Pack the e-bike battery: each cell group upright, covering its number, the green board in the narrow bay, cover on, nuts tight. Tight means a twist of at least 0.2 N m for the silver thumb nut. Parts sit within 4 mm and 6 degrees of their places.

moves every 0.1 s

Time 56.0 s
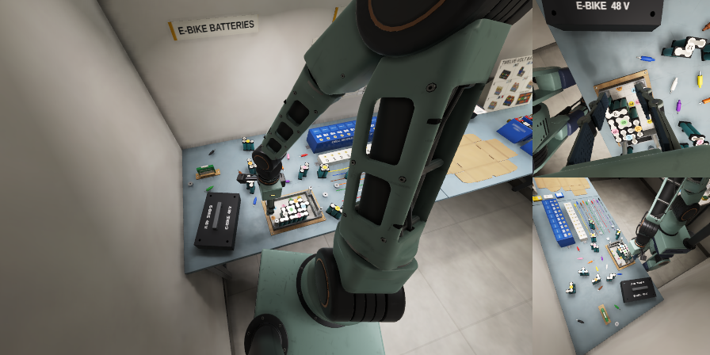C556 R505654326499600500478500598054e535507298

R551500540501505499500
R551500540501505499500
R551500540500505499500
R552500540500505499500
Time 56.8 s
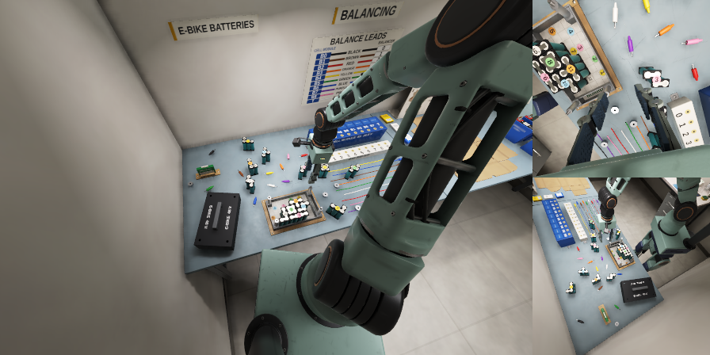C556 R550655361499600500493500600054e561516307

R549501538500504499500
R543501534500503500500
R536503529501503500500
R527508521
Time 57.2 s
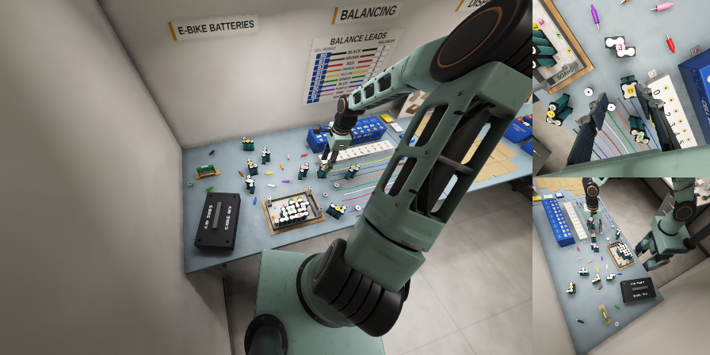C556 R567655374499600499497501600054e571525312

R518513514501501499500
R509514508
R502512503
R499508500
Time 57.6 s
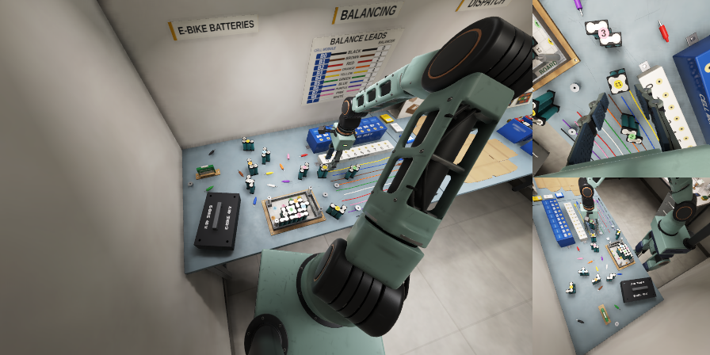C556 R574661380500600500499500600054e574531316

hold
R500500500
hold
hold
R500504499
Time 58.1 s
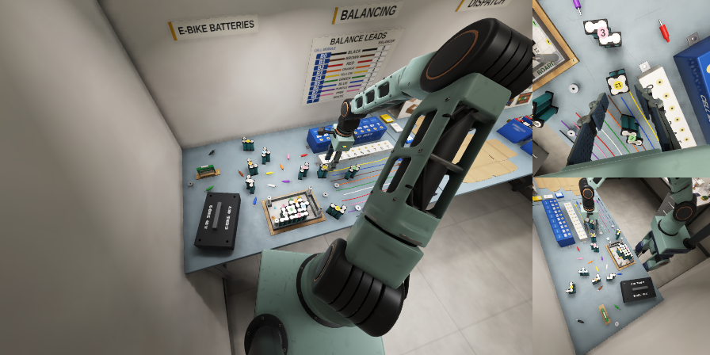C556 R574662380500600500499500600054e574531317

R500508499
R500513499
R500516499
R500513499
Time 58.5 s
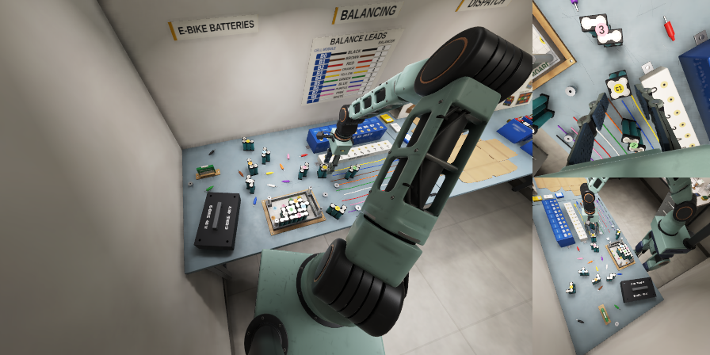C556 R574668379500600500499500600054e574534319

R500508500
R499504500
hold
hold
R500499500500500500474
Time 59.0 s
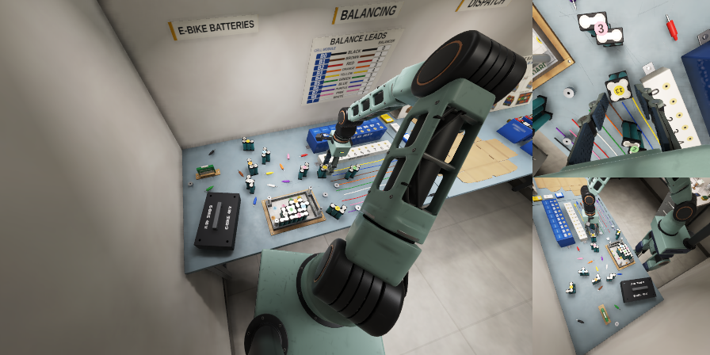C556 R574669379500600500499500600054e574535320

hold
R500500500
hold
hold
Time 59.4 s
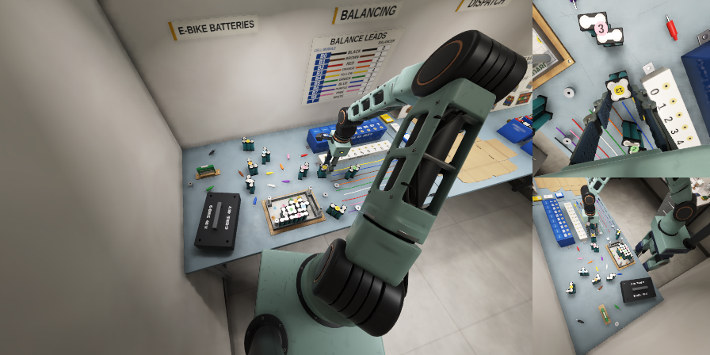C556 R574669379500600500499500600040e574535320

hold
hold
hold
R500493500
R500484500
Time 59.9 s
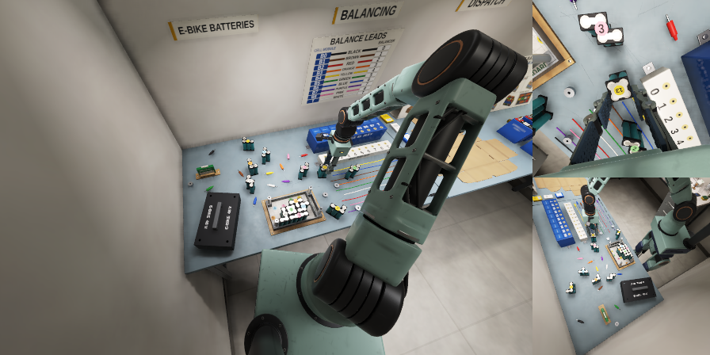C556 R574668379500600500499500600039e574534319

R500469500
R500459499
R499456498
R497459493
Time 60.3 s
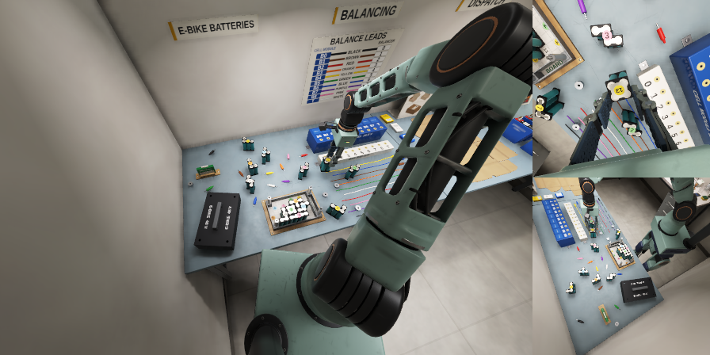C556 R574655379500600500499500600039e572525312

R491471478500498500500
R485483462500495500500
R478492450500493500500
R476497444499491500500
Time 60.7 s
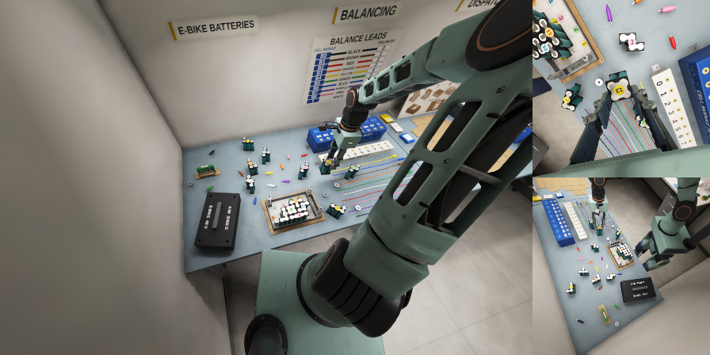C556 R567644364501600501493499600039e567514299

R475499441499490501500
R476500442499490501500
R477500446499491501500
R479501453498493500500
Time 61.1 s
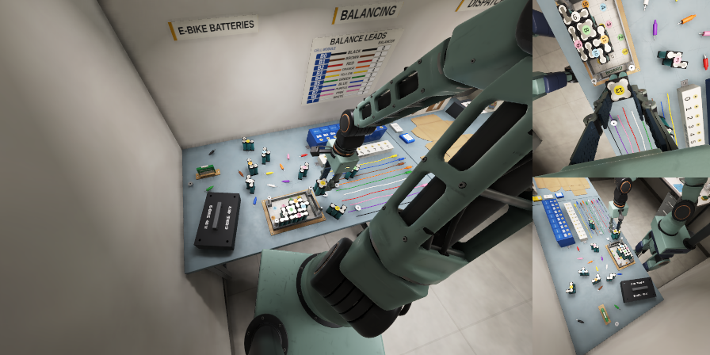C556 R557644339500600502478498598039e559504285

R484504462498495500500
R488507472499497501500
R493509484499498501500
R497510493
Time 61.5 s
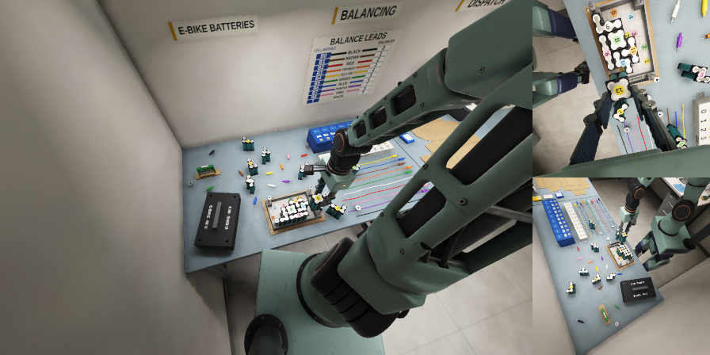C556 R551646327500600500473500596039e555502281

hold
R500502500
hold
hold
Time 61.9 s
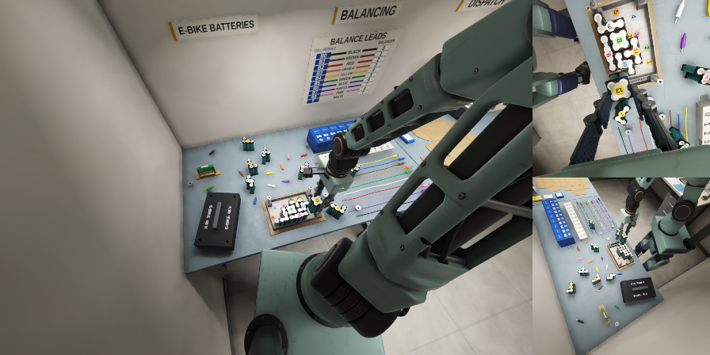C556 R551648326500600500473500596039e556502282

hold
R500503500
R500507500
R500512500
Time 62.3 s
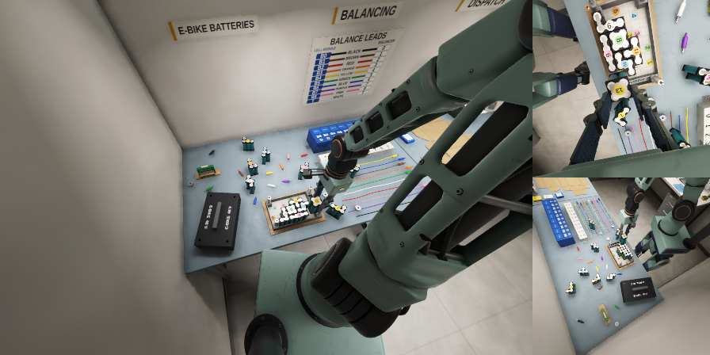C556 R551651326500600500473500596039e556503284

R500514500
R499517499
R499519500501500500500
R499517500
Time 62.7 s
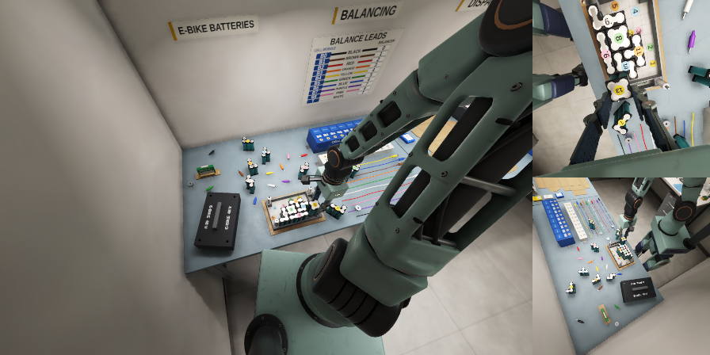C556 R551658326500600500473500596039e558507292

R499514500
R500511500
R500510500
R500511500
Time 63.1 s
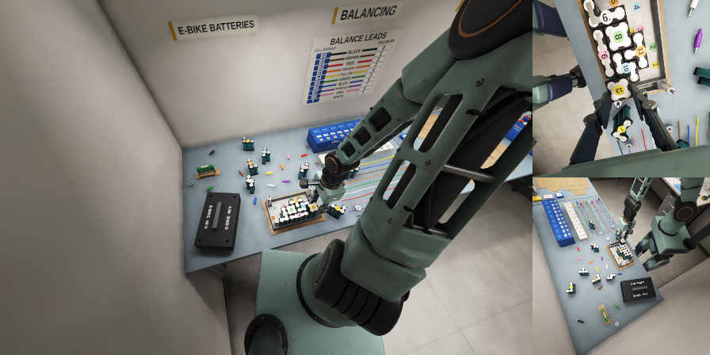C556 R551664326500600500473500596039e557510298

R500512500
R500510500
R500507500
hold
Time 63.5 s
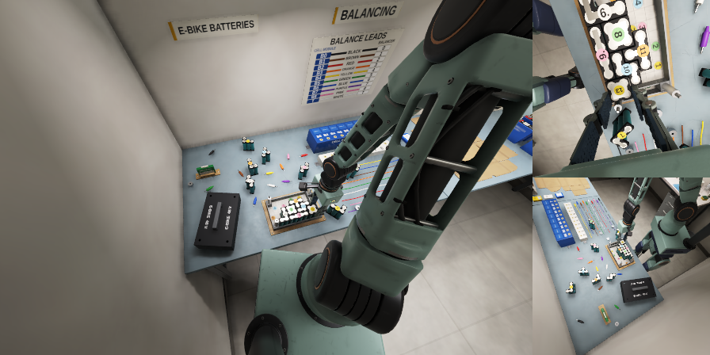C556 R551668326500600500473500596039e556513304

hold
R500500500
hold
R500501499500500500510
R500501499500500500506
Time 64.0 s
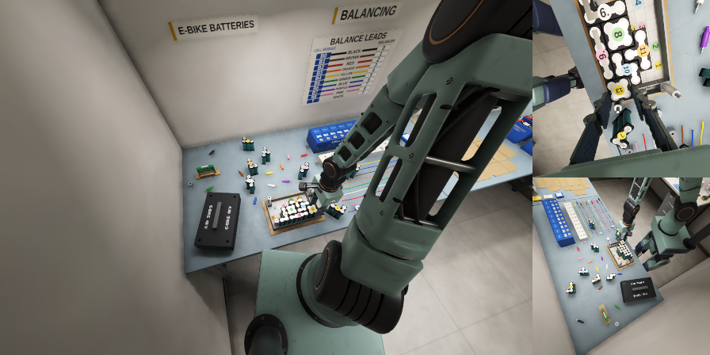C556 R551668326500600500473500596043e555513304

R500500500
hold
hold
hold
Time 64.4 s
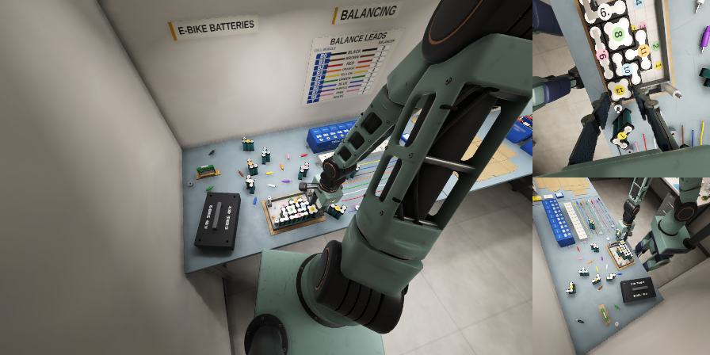C556 R551668326500600500473500596046e555513304

R500493500
R499484500500501500500
R498475500500503500500
R494470503500507500488
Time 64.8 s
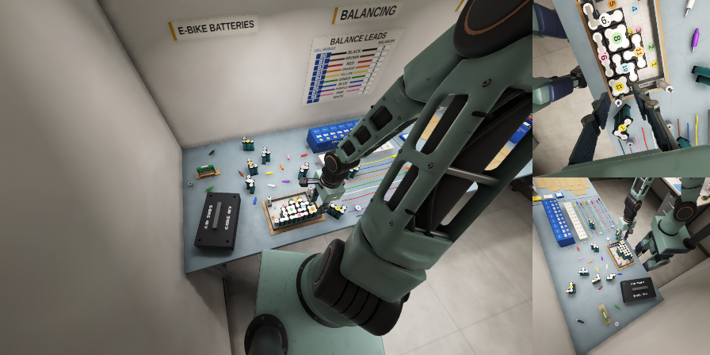C556 R550662326500600501475499597046e557509297

R483475510500516501500
R470485518500525501500
R458494525499533501500
R452499528499539500500
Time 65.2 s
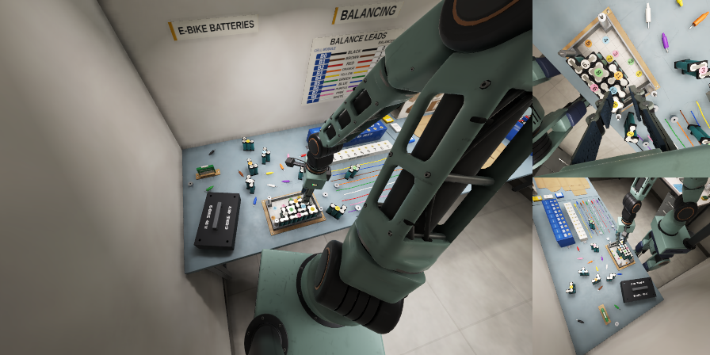C556 R536654334500600500517500598034e550506294

R451501528500542500500
R452501527501543501500
R455500526501542501500
R455500526500543501500
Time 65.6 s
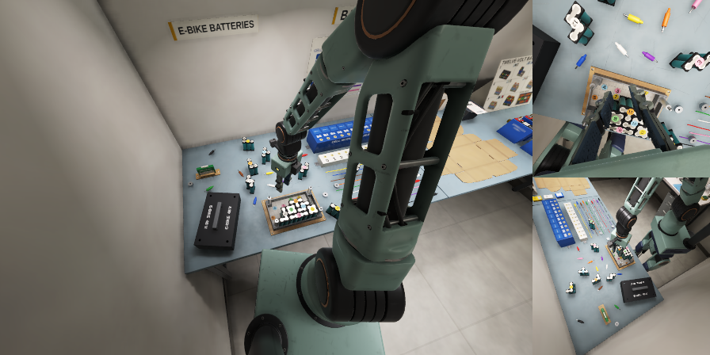C556 R518654345500600500567500574034e535509302

R454501527500543501500
R453501527500542500500
R453501527501539500500
R455501526501535500500
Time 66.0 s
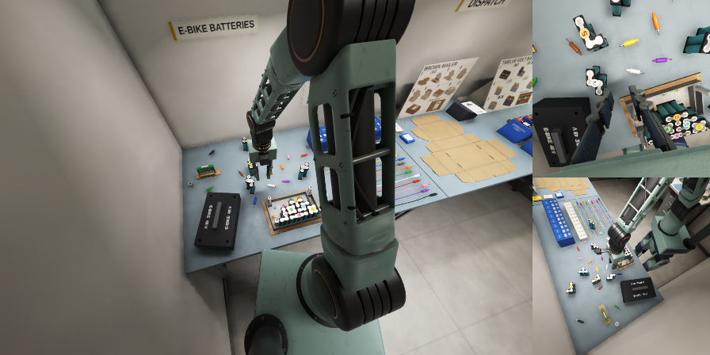C556 R495655358501600500599499514034e520515308

R462502522501529501500
R468504519501522501500
R476510514501514501500
R483514510500507500500
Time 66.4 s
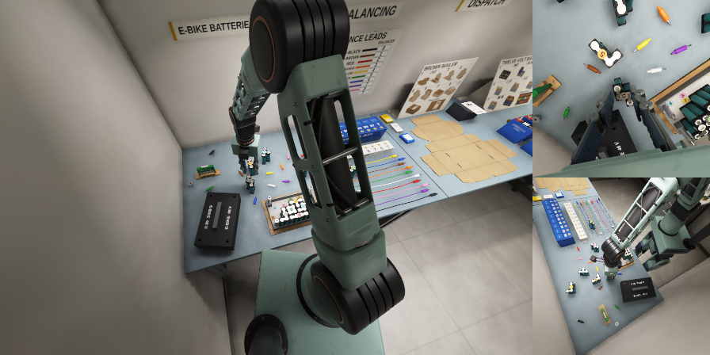C556 R482658366500600500599499485034e509522312

R491515505
R497512502
R501506500501500501500
R501502500
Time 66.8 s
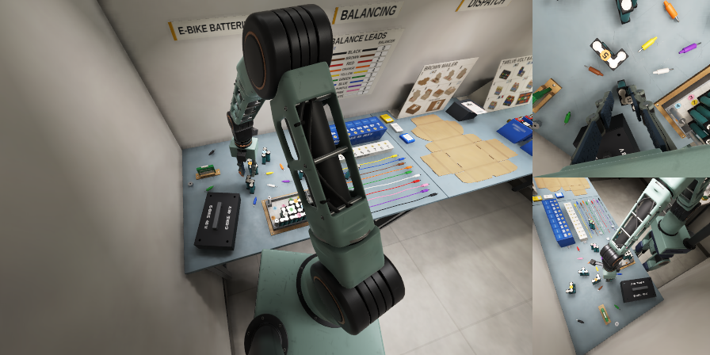C556 R481662367500600500599500484034e506526315

hold
hold
hold
R500504500
R501508501
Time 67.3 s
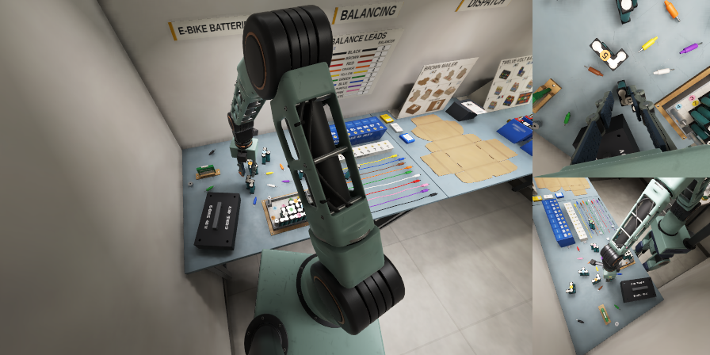C556 R481663367500600500599500484034e506526316

R501513501
R500515501
R500513501
R500509500
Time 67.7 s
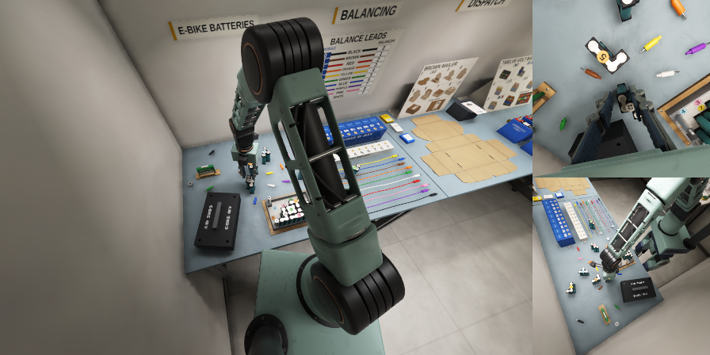C556 R481669367500600500599500484034e505530318

hold
hold
R500500500500500500475
hold
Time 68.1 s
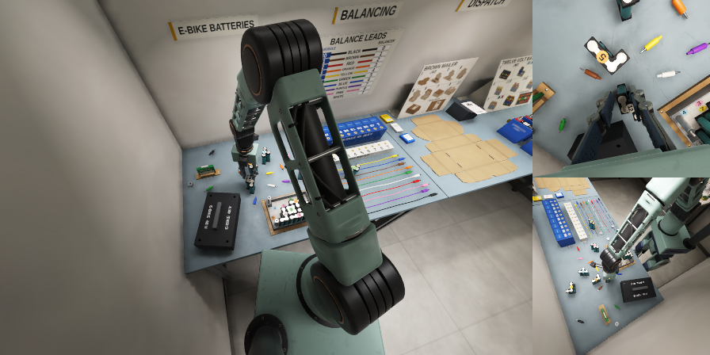C556 R481669367500600500599500484028e505530319

hold
hold
hold
hold
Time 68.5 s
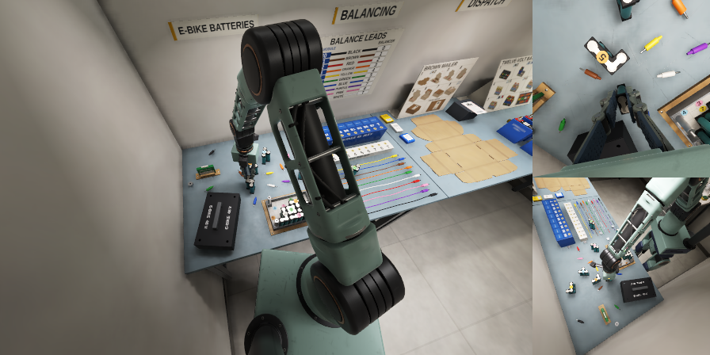C556 R481669367500600500599500484019e505530319

hold
hold
R500493500
R500485500
R500472500
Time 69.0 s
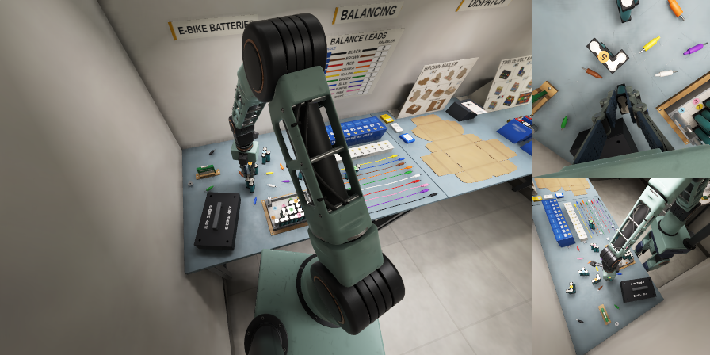C556 R481667367500600500599500484019e506528317

R500462500
R501458499
R504460498
R516469494500498500500
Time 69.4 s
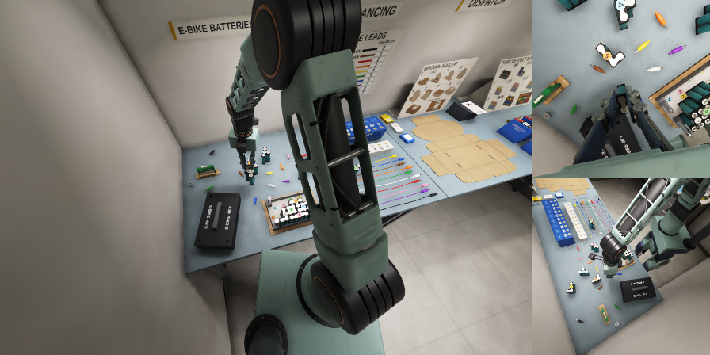C556 R482650367500600500599500484019e510519309

R530479488500495500500
R544490482499492500500
R553496479499489500500
R555499478500487500500
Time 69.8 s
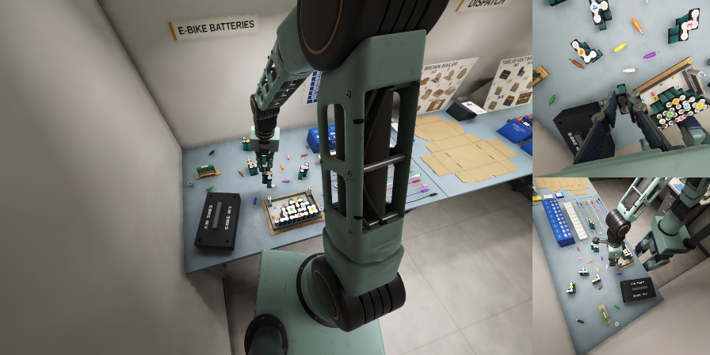C556 R502644359499600501600501498019e521511302

R555499478500486499500
R556499477499486499500
R554500478499487499500
R549501480499489499500
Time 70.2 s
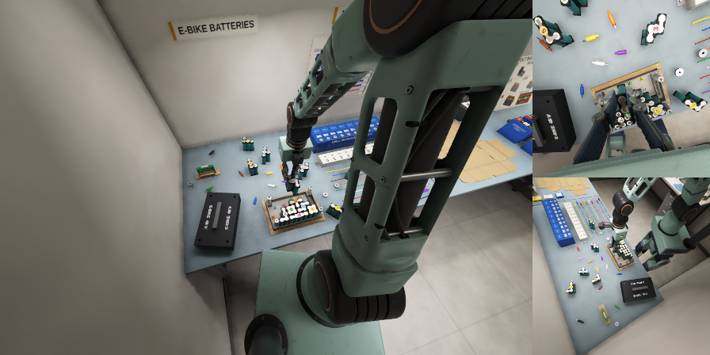C556 R526644349499600501598501518019e533505295

R542501483499491499500
R532504487499494499500
R523507490500496500500
R514509494
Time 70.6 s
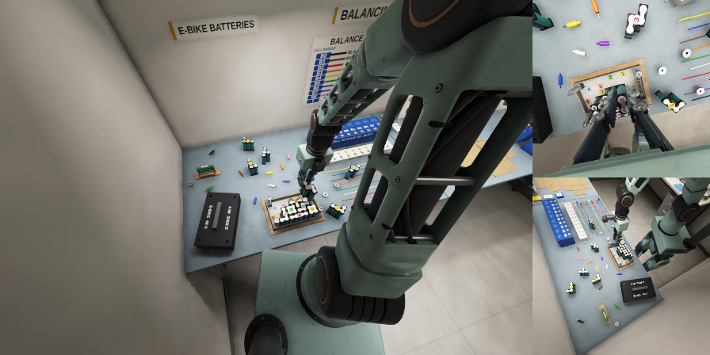C556 R539646343499600501596501526019e539504292

R507509497
R502506499
hold
hold
hold
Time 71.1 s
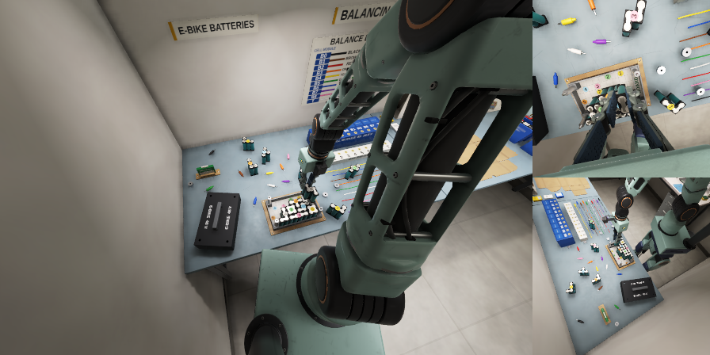C556 R540649343499600501596501526019e540505294

hold
R500503502
R501508503
R501512502499500499500
R501514500
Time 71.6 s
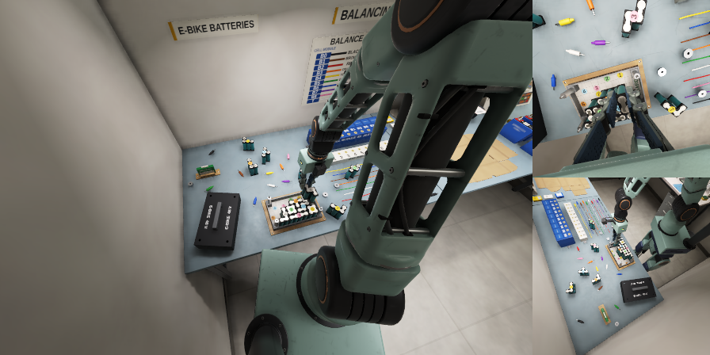C556 R540652344499600500596501526019e540507298

R500517500
R500519499
R500517498
R499513499
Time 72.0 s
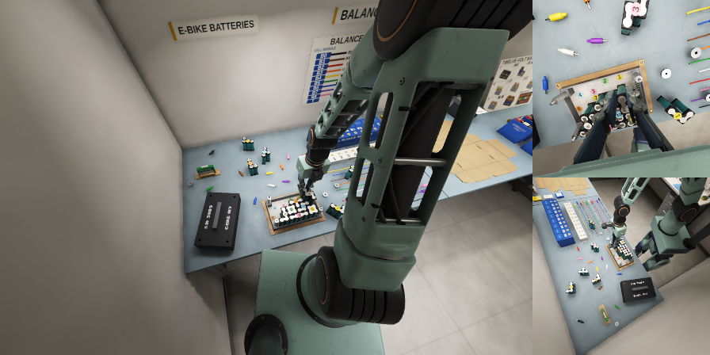C556 R540660343500600500596500526019e540511304

R499511499
R500510500
R500511499
R500513499
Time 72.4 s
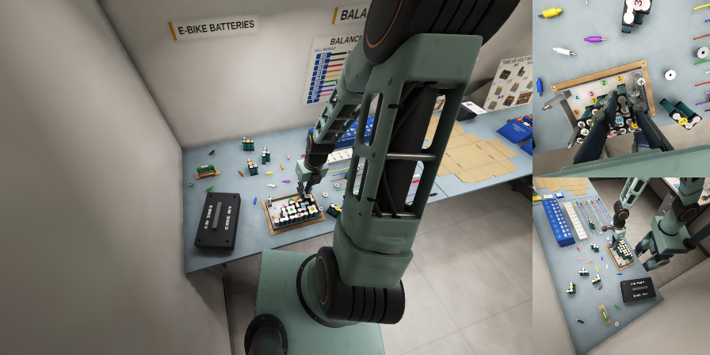C556 R540664343500600500596500526019e540514309

R500510499
R500506500
R500503500
hold
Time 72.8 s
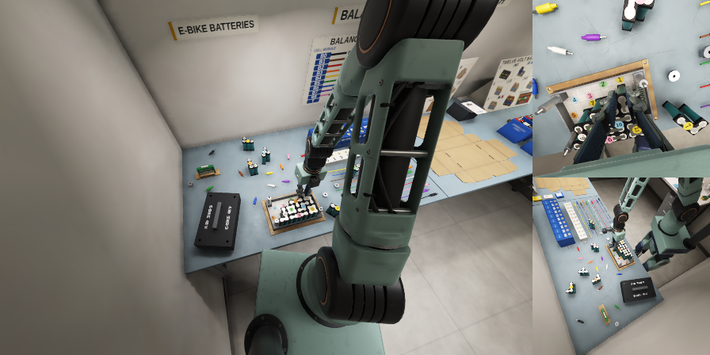C556 R540668343500600500596500526019e540516312

hold
R500500500500500500510
R500500500500500500505
hold
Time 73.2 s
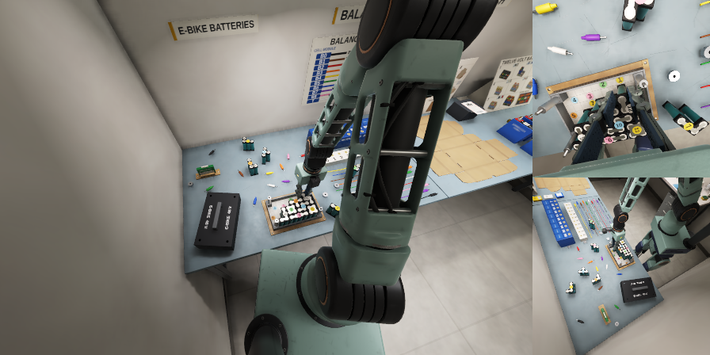C556 R540668343500600500596500526029e540516312

hold
hold
hold
R500492500
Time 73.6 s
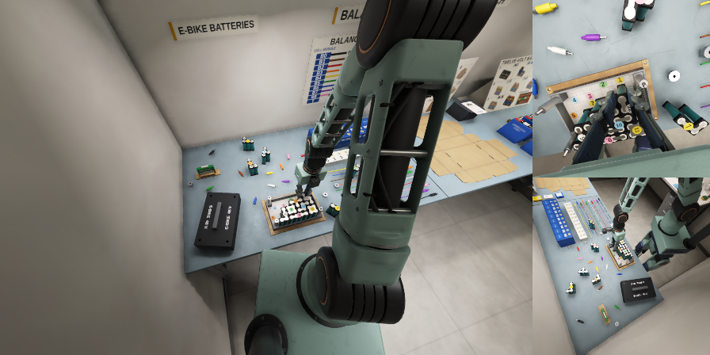C556 R540668343500600500596500526024e540516312

R500483500
R498473502501498500500
R495468507501496500509
R486475521501490501500
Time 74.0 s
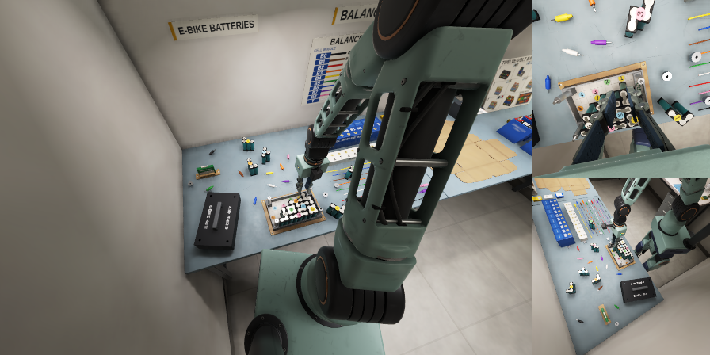C556 R538656346500600501595500531026e540510303

R476485536501484501500
R468495546502479501500
R464499551503476501500
R463501553503474502500
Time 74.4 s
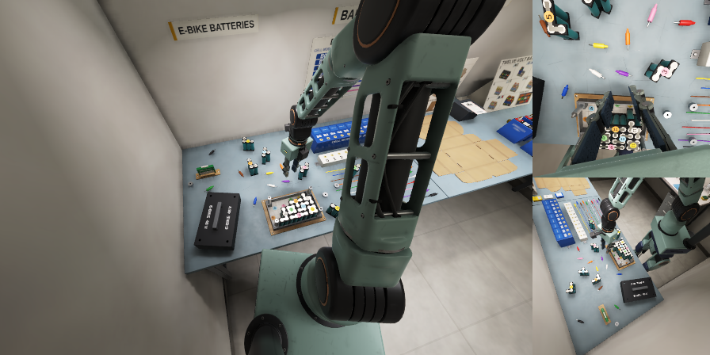C556 R526654363498600503583500556033e538513309

R463501554503473503500
R464501553503472503500
R463501553503471504500
R463501553503471504500
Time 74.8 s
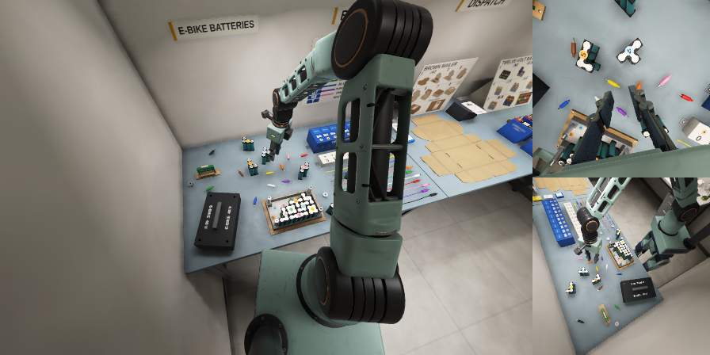C556 R510654386492600504552501585033e538525322

R464501553503473504500
R464500553502475504500
R466501551502478503500
R469502545502482503500
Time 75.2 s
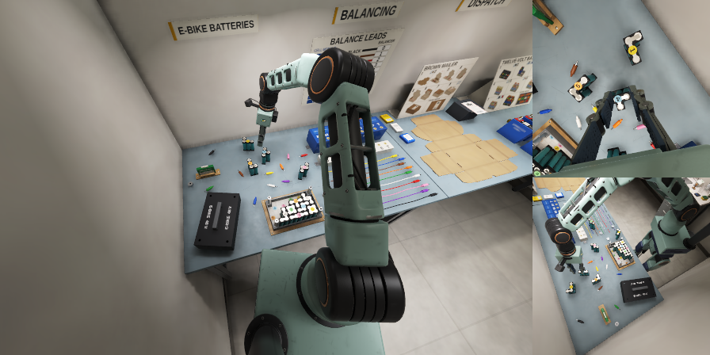C556 R493655411485599501513501599033e535545336

R473503538502486502500
R480507530502491502500
R485512522501495501500
R493514512501498501500
